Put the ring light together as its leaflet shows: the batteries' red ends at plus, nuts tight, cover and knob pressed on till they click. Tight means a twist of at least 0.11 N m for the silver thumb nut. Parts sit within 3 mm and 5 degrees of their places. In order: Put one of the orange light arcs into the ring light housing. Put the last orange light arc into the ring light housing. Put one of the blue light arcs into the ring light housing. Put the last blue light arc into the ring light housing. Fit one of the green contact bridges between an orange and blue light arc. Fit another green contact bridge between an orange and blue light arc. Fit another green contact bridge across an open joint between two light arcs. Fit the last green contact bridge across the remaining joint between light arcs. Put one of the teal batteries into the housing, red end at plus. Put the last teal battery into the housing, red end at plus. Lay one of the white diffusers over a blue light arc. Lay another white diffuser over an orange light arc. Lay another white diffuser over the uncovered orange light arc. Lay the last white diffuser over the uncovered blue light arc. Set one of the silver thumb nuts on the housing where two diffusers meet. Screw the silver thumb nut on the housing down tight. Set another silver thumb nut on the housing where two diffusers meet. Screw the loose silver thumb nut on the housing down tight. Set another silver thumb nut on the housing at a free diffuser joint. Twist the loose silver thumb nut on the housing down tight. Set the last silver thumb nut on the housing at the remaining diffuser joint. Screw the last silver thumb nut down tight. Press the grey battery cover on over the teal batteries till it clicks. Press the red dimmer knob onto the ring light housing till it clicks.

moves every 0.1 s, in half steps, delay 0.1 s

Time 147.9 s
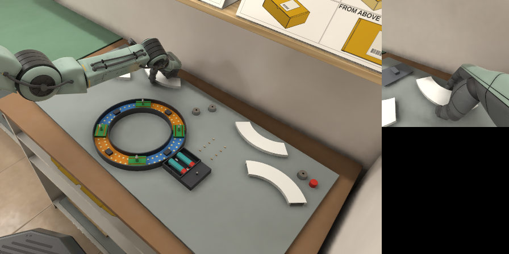C546 R480679492472593525567500574029t519522649i519589651m508552589r487549579e413613399

Rt500505499i501493499
Rt501517496i502482496m500500497r500500497
Rt502528493i504472492m500500496
R500496500t503532492i505470491m500500496r500500496
R500486500t503533491i505469490m500500496r500500497
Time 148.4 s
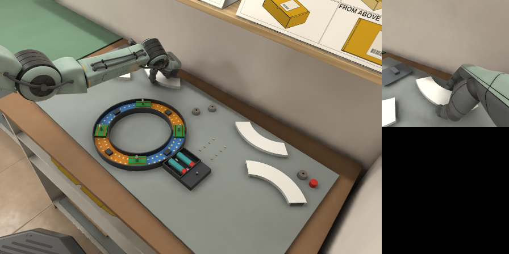C546 R480679492472593525567500574026t520524649i520586650m508552586r487549576e412613399

R499466498500502500500m500500496r500500497
R495442493500506500500m500500496r500500497
R488440485500514500500t502532492i505469491m500500496r500501497
R481458473500522500500
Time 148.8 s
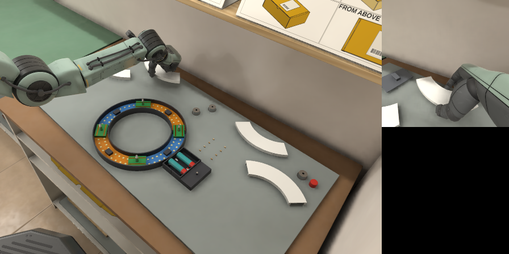C546 R479668491474593527572499570026t520524649i519586650m508553580r487549572e408618397

R476474466500528500500m500500497r500501497
R469486458501536502500
R464496450499542503500t503533491m500501498r500501497
R460500447498544501500
